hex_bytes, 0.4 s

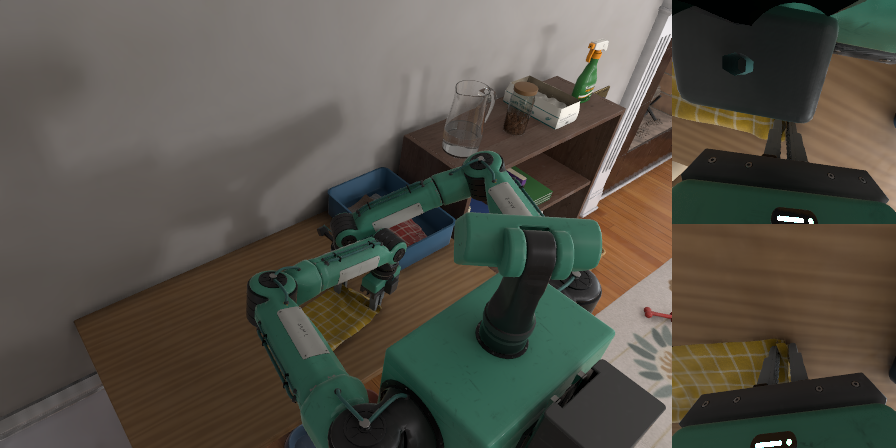R 57 1145 1036, -2 100 -1, 65 2 76, 15. L 151 1144 974, -6 100 -5, 65 8 76, 8. Base. Camera 1158, 3 66 75, 100 -4 0

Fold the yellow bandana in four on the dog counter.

7FF7D480080F7F4803EBB800800800800800800F12800800800
